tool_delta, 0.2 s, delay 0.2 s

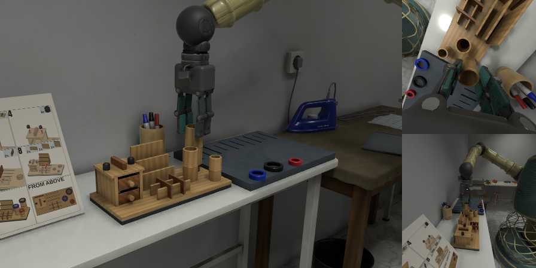R -12 249 914, 0 100 1, -82 -1 57, 38. Camera 377, 1 28 96, 100 -2 0

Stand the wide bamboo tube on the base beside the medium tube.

R500500512500500500491
